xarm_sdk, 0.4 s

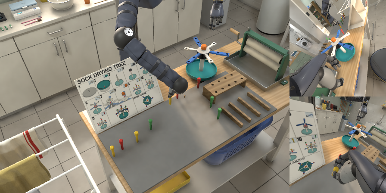R 350 -436 989, -33 0 -94, 2 100 0, 11, tips 15 32 124, 24 58 125, 6 59 125, -10 40 63, -21 40 57. L 405 158 1061, 0 0 -100, -20 98 0, 35, tips 15 -22 124, 23 -72 125, 6 -72 125, -10 -40 66, -21 -39 60. Base. Camera 685 -1386 1984, -32 63 -71, 91 41 -5
right.set_servo_cartesian([349.9, -435.5, 989.5, -179.7, -19.5, 178.8])
right.set_gripper_position(102)
right.move_thumb(15.0, 32.0, 123.7)
right.move_index(24.0, 58.3, 125.2)
right.move_middle(5.8, 58.7, 124.9)
right.move_ring(-9.6, 40.0, 63.2)
right.move_little(-20.8, 39.7, 57.1)
left.set_servo_cartesian([404.6, 158.0, 1061.5, -180.0, 0.0, -168.7])
left.set_gripper_position(311)
left.move_thumb(14.8, -21.7, 124.2)
left.move_index(23.4, -71.6, 125.4)
left.move_middle(5.8, -72.0, 125.3)
left.move_ring(-9.8, -40.0, 65.8)
left.move_little(-21.1, -38.8, 59.7)
base.move(0.0, 0.0, 0.0)

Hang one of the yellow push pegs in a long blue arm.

right.set_servo_cartesian([381.4, -353.7, 1053.6, -180.2, -19.8, 181.3])
right.set_gripper_position(0)
right.move_thumb(15.8, 41.9, 120.6)
right.move_index(22.9, 52.2, 123.2)
right.move_middle(5.9, 53.6, 122.8)
right.move_ring(-9.6, 40.0, 59.3)
right.move_little(-20.8, 39.9, 54.3)
left.set_servo_cartesian([404.5, 158.6, 1061.5, -179.9, 0.0, -168.7])
left.move_thumb(14.5, -21.4, 124.2)
left.move_index(23.4, -71.8, 125.4)
left.move_ring(-9.8, -40.0, 65.6)
left.move_little(-20.9, -38.7, 59.8)
